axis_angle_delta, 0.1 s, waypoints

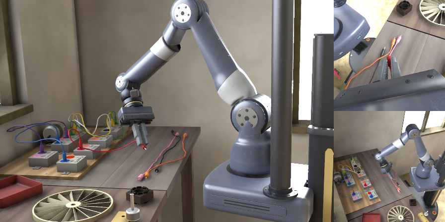R 405 84 86, -48 41 -78, 56 82 10, 11. Base. Camera -314 1203 458, 48 -86 -20, -88 -48 -4

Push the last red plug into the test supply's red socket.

position: 1.3 0.9 4.1; rotation: -0.21 -0.87 0.45 12.7; gripper: 0.0
base: 0.1 0.0 0.1
